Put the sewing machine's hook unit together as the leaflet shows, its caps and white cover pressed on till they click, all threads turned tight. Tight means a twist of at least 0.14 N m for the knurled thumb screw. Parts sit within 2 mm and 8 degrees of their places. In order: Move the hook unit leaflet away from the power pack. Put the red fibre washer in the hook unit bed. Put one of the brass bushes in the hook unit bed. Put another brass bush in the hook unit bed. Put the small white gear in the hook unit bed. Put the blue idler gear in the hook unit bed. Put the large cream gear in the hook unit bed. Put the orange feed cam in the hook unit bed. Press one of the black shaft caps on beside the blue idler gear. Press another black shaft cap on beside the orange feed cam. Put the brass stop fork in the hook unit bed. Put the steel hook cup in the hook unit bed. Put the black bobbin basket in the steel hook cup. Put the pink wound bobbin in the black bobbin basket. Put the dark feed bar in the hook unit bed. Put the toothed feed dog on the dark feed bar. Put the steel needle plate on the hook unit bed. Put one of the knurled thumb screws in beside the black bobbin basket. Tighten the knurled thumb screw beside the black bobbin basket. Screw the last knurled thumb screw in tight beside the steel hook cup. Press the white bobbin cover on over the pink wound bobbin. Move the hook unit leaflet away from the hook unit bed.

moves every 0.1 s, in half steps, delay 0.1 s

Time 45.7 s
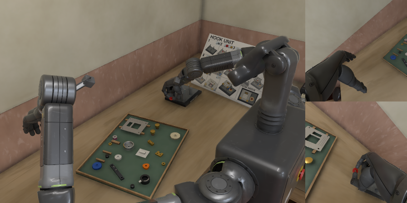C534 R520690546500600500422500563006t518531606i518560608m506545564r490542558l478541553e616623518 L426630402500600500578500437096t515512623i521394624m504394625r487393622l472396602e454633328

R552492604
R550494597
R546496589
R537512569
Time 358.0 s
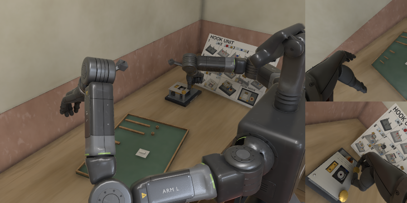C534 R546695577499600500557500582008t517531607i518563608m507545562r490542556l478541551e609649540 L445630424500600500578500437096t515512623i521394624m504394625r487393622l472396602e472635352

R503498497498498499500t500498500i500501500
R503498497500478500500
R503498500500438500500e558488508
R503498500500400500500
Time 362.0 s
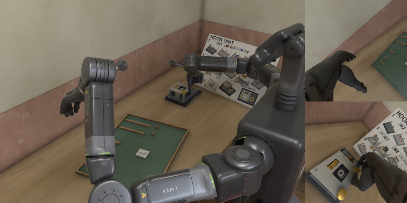C534 R546695577499600500554501584008t517531606i518564608m506545563r490543555l478542551e609649540 L445630424500600500578500437096t515512623i521394624m504394625r487393622l472396602e472635352

hold
R503496497500492500500
R503498500500454500500e541488507
R502500501500412500500
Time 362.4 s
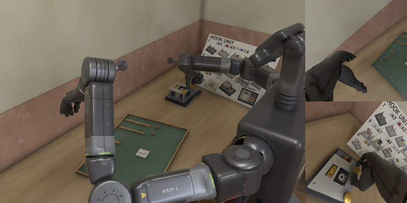C534 R546695576500600500556500583010t517530606i518565608m506545563r490543555l478542551e611649540 L445630424500600500578500437096t515512623i521394624m504394625r487393622l472396602e472635351

R504498501500386500500
R504498501500378500500
R503498500500376500500e605482495
R502498501500376503500
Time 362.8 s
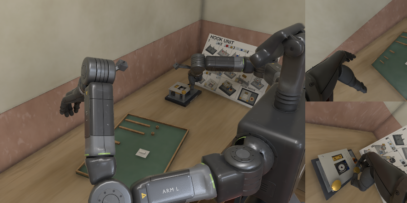C534 R546695577501600499485501599010t517530606i518565608m506545563r490543555l478542551e631646541 L445630424500600500578500437096t515512623i521394624m504394625r487393622l472396602e472635351

R502496501500386503500e570480490
R500496500500398503500
R500496500500406503500
R499498502500410503500i501499499
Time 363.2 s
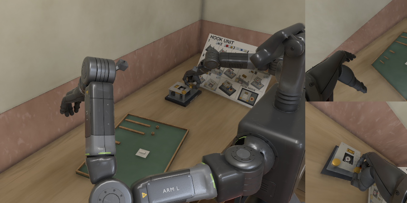C534 R546695577501600500422501563010t517530606i518565608m506545563r490543555l478542551e641643539 L445630424500600500578500437096t515512623i521394624m504394625r487393622l472396602e472635351

R500496503500414503500
R499496502500414503500
R500496500499410502500
R498496499500406500500
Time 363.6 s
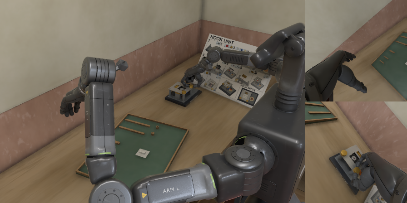C534 R546695577500600500400500509010t517530606i519565607m506545563r490543555l478542551e636646540 L445630424500600500578500437096t515512623i521394624m504394625r487393622l472396602e472635351

R498498499500400500500i499500501
R498498499502392501500i498501501m500499503r500499502l500499502
R498498496502414501500t501503499i499498500m500499511r500497510l501497508
R498496496500454500500t501506498i501495498m500499507r500498507l501498506
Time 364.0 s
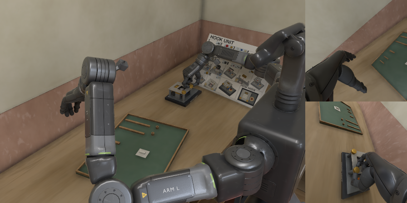C534 R545695577499600500417499444010t517530606i517565608m506544565r490542557l478541552e617648541 L445630424500600500578500437096t515512623i521394624m504394625r487393622l472396602e472635351

R503496497501488498500t501509497i501493497m500500501r500500501l501500501
R503496497501502498500r500500497
R503496497501506498500m500500497r500500497
Ri501494497m500500497r500500497l500501498
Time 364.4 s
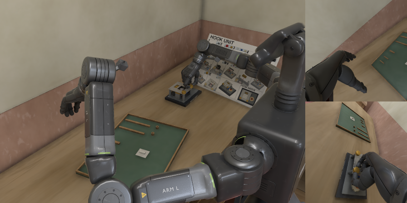C534 R545695577499600500423499436007t517531606i518563607m507544568r490541560l479540555e615647541 L445630424500600500578500437096t515512623i521394624m504394625r487393622l472396602e472635351

Rm500500497l500501498
R500498497m500500497r500501497l500501498
Rm500501497l500501498
R500498497500510500500
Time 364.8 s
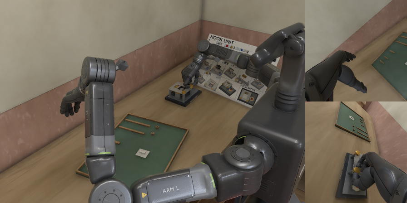C534 R546695577500600500422500437007t517531606i518563607m507544565r490542557l478542552e615647541 L445630424500600500578500437096t515512623i521394624m504394625r487393622l472396602e472635351

R501498498500548500500r499501499l500500499e563498502
R503498500501586498500
R504496498500602500500
R503496497502600501500
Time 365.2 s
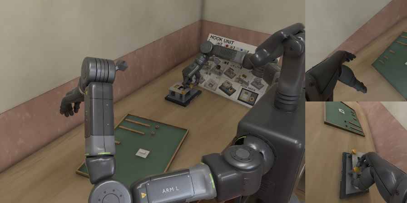C534 R546695577501600500405501470008t517531606i518563607m507545563r490543556l478542551e631647541 L445630424500600500578500437096t515512623i521394624m504394625r487393622l472396602e472635351

R503496497500596503500
R503496497502592501500
R501498496500588500500
R501498496500588500500
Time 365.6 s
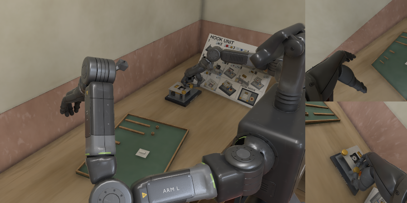C534 R546695577500600500405500532008t517531606i518564607m507545563r490543556l478542551e641644539 L445630424500600500578500437096t515512623i521394624m504394625r487393622l472396602e472635352

R501498496500592500500
R501498496500600500500
R501498496501608498500
R500498497501618498500
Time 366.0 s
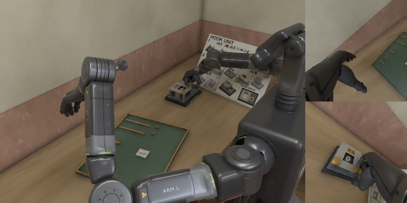C534 R546695577499600499443501582007t517532606i518564607m507545563r490543556l478542551e637645540 L445630424500600500578500437096t515512623i521394624m504394625r487393622l472396602e472635352

R500498497501624498500e404512510
R500496497501626498500
R500496497503624497500
R500496497500618497500t502506497i501495498
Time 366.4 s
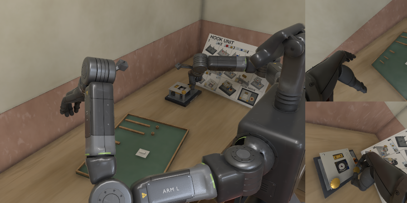C534 R546695577499600499520501598007t517532606i518564607m507545563r490543556l478542551e618648541 L445630424500600500578500437096t515512623i521394624m504394625r487393622l472396602e472635352

R500496497500578497500t500502499i500498499
Rt500499500i500501500
R503496497501504498500
R504498498501490498500
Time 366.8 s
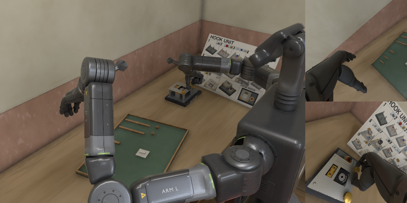C534 R546695576499600499560501580009t517531606i518565607m507545563r490543556l478542551e609650540 L445630424500600500578500437096t515512623i521394624m504394625r487393622l472396602e472635351

R503498500500452500500e543490507
R502498501500414500500
R504496501500390500500i500498500
R504498501500384500500
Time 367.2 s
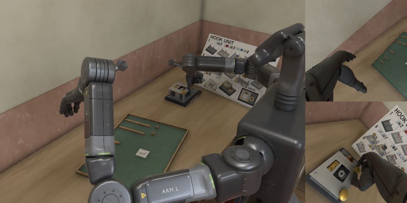C534 R546695576500600499526501597009t517530606i518566607m507545563r490543556l478542551e621648541 L445630424500600500578500437096t515512623i521394624m504394625r487393622l472396602e472635351

R502498501502382501500i500498499e599482495
R502498501500382503500
R502496501500390503500
R502496501500396503500t500501500e548484492
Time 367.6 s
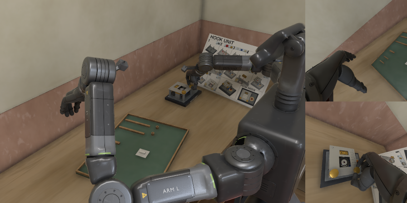C534 R546696577501600499450501587009t517530606i518565607m507545563r490543556l478542551e638645540 L445630424500600500578500437096t515512623i521394624m504394625r487393622l472396602e472635352

R500496500500404503500
R500496503500408503500
R499496502500418503500m500499511r500498510l501497508
R499496502500446503500t501504498i501497499m500499510r500498509
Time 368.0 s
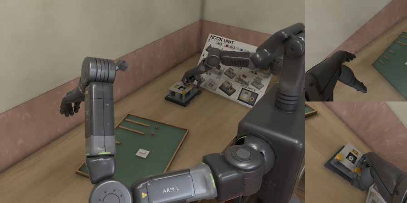C534 R546696577500600500408501540009t517530607i518565607m507545563r490542556l478542551e640644539 L445630424500600500578500437096t515512623i521394624m504394625r487393622l472396602e472635351

Rt501507497i501495499m500500504r500499504l501499503
R501496498500498500500m500500497r500500497l501501497
R501496498500508500500t500504498i500498499r500500497l501501497
R501498498500532500500t500503499i500499500m500500497r500500497l500500498
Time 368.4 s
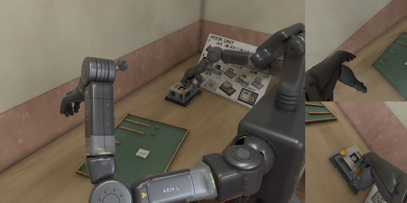C534 R546695577500600500403500525007t518531606i518564607m507544569r490541562l479540556e640644539 L445630424500600500578500437096t515512623i521394624m504394625r487393622l472396602e472635351

R501498498500562500500m500500497r500501497l500501498
R503496497500582500500
R503498497500590500500t500504498i500498499m500501498
R501498498500596500500i500496498m500501498r500501498l500501499
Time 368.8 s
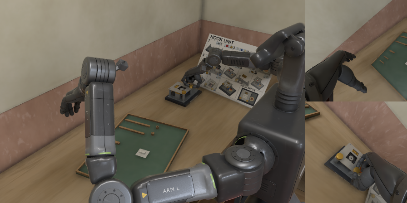C534 R546695577500600500421500562008t517531606i518564607m507544566r490541559l479541553e640644539 L445630424500600500578500437096t515512623i521394624m504394625r487393622l472396602e472635351

R501498498500604500500t501505498i501495498m500501498l500501498
R501498498500612500500r500501498
R500498497500616500500t501506498i501494498m500500499e410512509
R501498496500618500500t501507497m500500499r500501499
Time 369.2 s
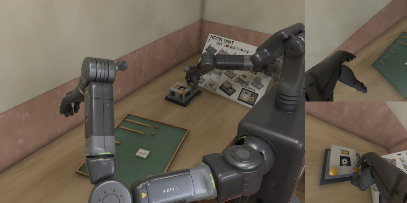C534 R546696577499600500480500598008t517531606i518564607m507545564r490542557l478542551e628646541 L445630424500600500578500437096t515512623i521394624m504394625r487393622l472396602e472635351

R501498496500618497500t501508497i501493497
R501498496500614497500t502507498i501494498
R500498497498580499500t501503499i500498499e419506491
R500498497t502499500i500501500
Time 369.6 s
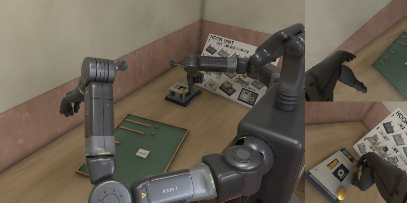C534 R546695577499600501553500585007t515532606i518564607m507545563r490543556l478542551e610649540 L445630424500600500578500437096t515512623i521394624m504394625r487393622l472396602e472635352

R503498497498506499500
R503498497498494499500t501499500
R504498498500468500500
R503498500500434500500
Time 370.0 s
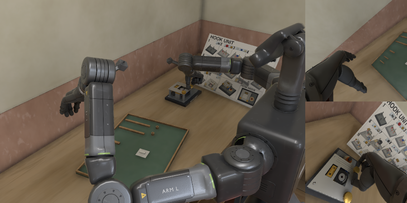C534 R546695576500600500557500582010t517530606i518565607m507545563r490543556l478542551e610648540 L445630424500600500578500437096t515512623i521394624m504394625r487393622l472396602e472635351

R503498500500410500500
R503498500500404500500e587486504
R502498501500404500500
R502498501499406502500t501502500i499500500m500499509r500497508l501498507
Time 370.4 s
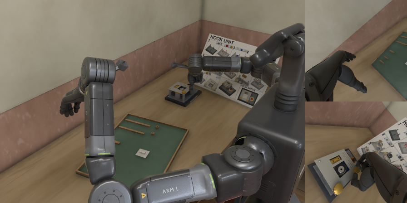C534 R546695577500600500502500600010t517530606i518565607m507545563r490543556l478542551e627646541 L445630424500600500578500437096t515512623i521394624m504394625r487393622l472396602e472635351

R501498498499434502500t501505500m500499511r500497510l501497508
R503498500500470503500t501503499i500498499
R500498500500498503500t501505497i501495498m500500501r500501500l500500501
Rt500507496i501492497m500500497r500500497l501500497
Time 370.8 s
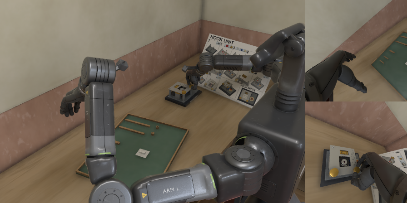C534 R546695577500600500466500594007t518532607i517565607m507544573r490540566l479539559e633645540 L445630424500600500578500437096t515512623i521394624m504394625r487393622l472396602e472635351

R500496500500504500500r500500497
Rm500500497r500500497l501500497
Rm500500497r500500497l500500498
Rm500500497l500500498
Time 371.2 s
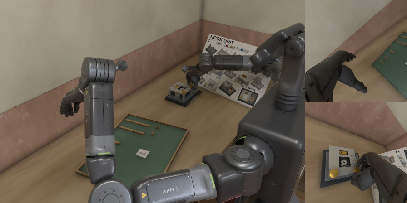C534 R546695577500600500468500595007t518532606i518564607m507544570r490540562l479539556e633645541 L445630424500600500578500437096t515512623i521394624m504394625r487393622l472396602e472635352

Rm500500497r500500497l500500498
hold
Rt500508497i501493497m500500497r500501498l500501498
Rt501514493i502487493m500501498l500501499
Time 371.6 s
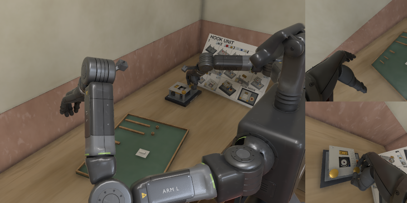C534 R546695577500600500468500595007t518532606i518564607m507544566r490540558l479539553e633645541 L445630424500600500578500437096t515512623i521394624m504394625r487393622l472396602e472635352

R501498498500502500500t502519489i504483490m500501498r499501499l500501499
R501498498500522500500r499501499l500501499
R501498498500548500500t502520489i504482490l500501499
R501498498500568500500m500500499r500501499l500501499e445502504
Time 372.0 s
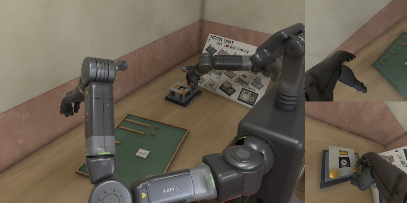C534 R546695577500600500476500597007t517532606i518564607m507545564r490541557l478541552e630646541 L445630424500600500578500437096t515512623i521394624m504394625r487393622l472396602e472635351

R503498497500574500500r500501499
R504498498500574500500r500502499
R504498498498572499500
R503498497498572499500
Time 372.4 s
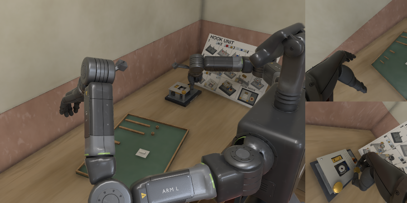C534 R546695577499600500524500597007t514532606i518564607m507545563r490543556l478541551e617647541 L445630424500600500578500437096t515512623i521394624m504394625r487393622l472396602e472635351

R504498495500572500500
R504498495500552500500
hold
hold
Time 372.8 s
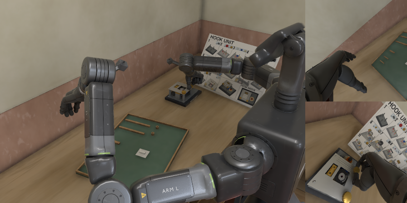C534 R546695576500600500560500580007t513532606i518564607m507545563r490543556l478541551e608649540 L445630424500600500578500437096t515512623i521394624m504394625r487393622l472396602e472635351

Rt507520489
hold
Rt505512494i502489495
Rt501502499i500498499
Rt500499500i500501500
Rt499498500i499502500
hold
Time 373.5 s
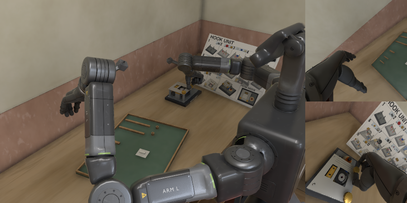C534 R546695576500600500561500580008t513532606i518564607m507545563r490543556l478541551e608649540 L445630424500600500578500437096t515512623i521394624m504394625r487393622l472396602e472635351

Rt500499500
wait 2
R503498500
R504498501500496500500
R504498501500470500500i501499500e531488507
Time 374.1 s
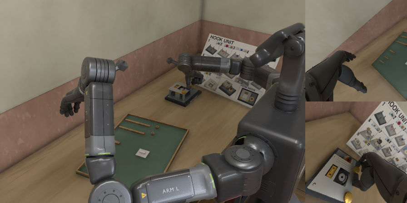C534 R546695576500600500560500580010t513530606i517566608m507545563r490543556l478541551e608649540 L445630424500600500578500437096t515512623i521394624m504394625r487393622l472396602e472635351

R504498501500442500500m500500501
R503496500500422500500i500499500
R503496500502424501500
R503498500502450501500
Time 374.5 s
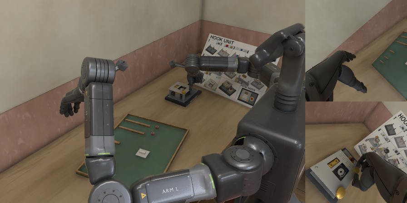C534 R546695577500600500520500598010t513530607i518565608m507545564r490543556l478541551e620647541 L445630424500600500578500437096t515512623i521394624m504394625r487393622l472396602e472635351

R503498500500478500500
hold
hold
hold
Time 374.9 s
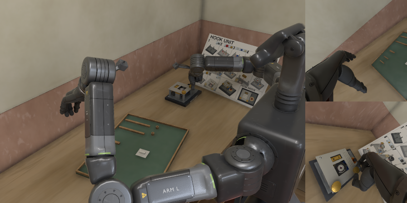C534 R546696577501600500510500599010t513530607i518565608m507545564r490543556l478541551e623647541 L445630424500600500578500437096t515512623i521394624m504394625r487393622l472396602e472635352

Rt504505500i500495500m499499511r500497510l501498509
hold
Rt504502499i501498499m500500508
Rt503510495i502491495m500500499r500500501l501500500
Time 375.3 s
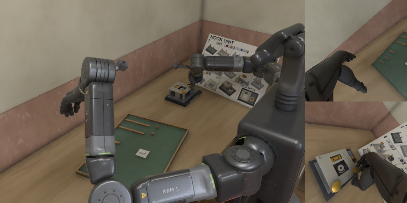C534 R547695577500600500511500599007t516531607i518564608m506543574r490540565l479539559e623647541 L445630424500600500578500437096t515512623i521394624m504394625r487393622l472396602e472635352

Rt503517490i503484490m500500497r500500497l500500497
Rt503519490i503483490m500500497
R501496498500516500500t503520489i504482489m500500497r500500497l500500497
R500496497499546502500m500500497r500500497
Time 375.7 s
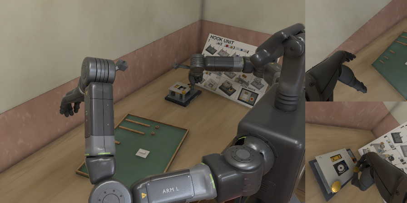C534 R547696577500600500511500599006t516532606i518563607m506543571r490540563l479539557e623647541 L445630424500600500578500437096t515512623i521394624m504394625r487393622l472396602e472635352

R498498499500570500500m500500497l501501498
R500498497500582500500m500500497r500501497l501501498e421508492
R501498496501566498500
R501498498500538500500t508519489m500500497r500501497l500500498
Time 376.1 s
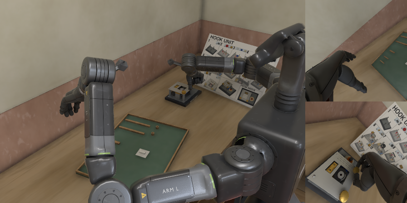C534 R547696576500600500557500582005t511532606i518563607m506543566r490541559l479540553e610649540 L445630424500600500578500437096t515512623i521394624m504394625r487393622l472396602e472635352

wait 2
Rt509519489i504483490m500501498r500501499l500501499
Rt507515492i503486493m500501499
Rt503505498i501495498l501500500
R498498499t500499500i500501500m500499501r500499500l500499501
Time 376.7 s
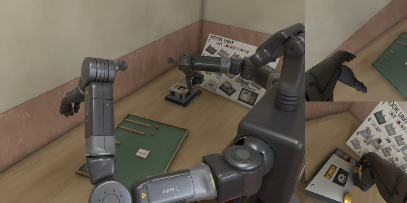C534 R547695576500600499562501579006t511532606i519562607m506544563r490542557l479541552e608649540 L445630424500600500578500437096t515512623i521394624m504394625r487393622l472396602e472635352

Rt499498500
Rt500497501i499502500
Rt500498500
hold
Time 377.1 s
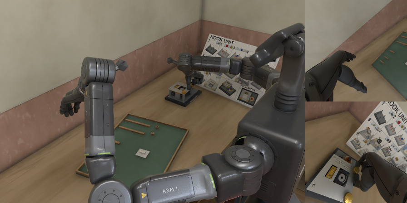C534 R546696576500600499562501579009t510530607i518565607m506543564r490541557l478540552e608649540 L445630424500600500578500437096t515512623i521394624m504394625r487393622l472396602e472635352

hold
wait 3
R503498500500468500500
R503498500500438500500
R504498501502418501500e578486509
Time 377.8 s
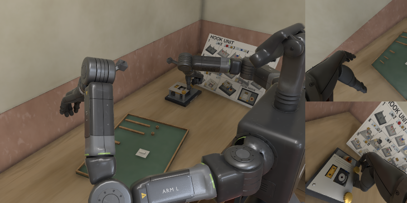C534 R546696576500600499552500586010t510529606i517565608m506543564r490541557l478540552e613648541 L445630424500600500578500437096t515512623i521394624m504394625r487393622l472396602e472635351

R504498501502422501500
R503496500500448500500
R501498498500478500500
Rt502500500m500500502r500500502l501500501
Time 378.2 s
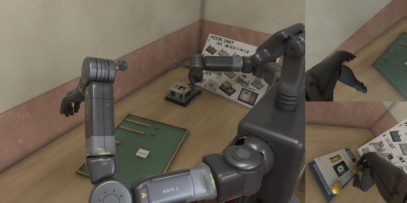C534 R547695577500600500511500599010t510529606i518565607m506543564r490541557l478540552e623646541 L445630424500600500578500437096t515512623i521394624m504394625r487393622l472396602e472635351

hold
Rm500500502
Rt506505500i501495500m500500509r500499508l500499507
hold
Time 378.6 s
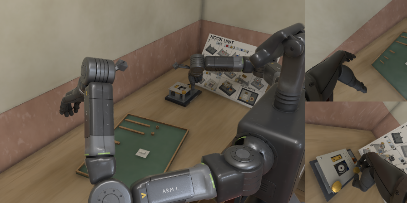C534 R546696577500600500510500599009t512529606i518565607m506543567r490541559l479540554e623647541 L445630424500600500578500437096t515512623i521394624m504394625r487393622l472396602e472635351

Rt504502500i500500501
Rt502506496i501494496m500501500r499501500l501500500
Rt502514492i502487492m500500497r500500497l501500497
Rt503519489i504482489r500500497
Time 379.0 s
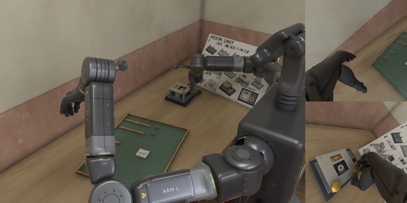C534 R547696577500600500510500599007t516531606i518563607m506543573r490540565l479539559e623647541 L445630424500600500578500437096t515512623i521394624m504394625r487393622l472396602e472635352

R501496498500516500500t503518490m500500497r500500497l501500497
R501496498500546500500t503519490i504481490m500500497r500500497l500500497
R501496498500572500500m500500497r500500497
R500496497500582500500m500500497r500500497l500500498
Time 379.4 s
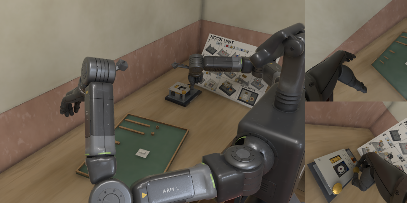C534 R546696577500600500522500598006t514531606i518563607m506543570r490540562l479539556e620647541 L445630424500600500578500437096t515512623i521394624m504394625r487393622l472396602e472635351

R501498496500566500500i504482489m500500497r500501497l500501498e437504492
R501498496500536500500
Rm500500497r500501498l500501498
hold
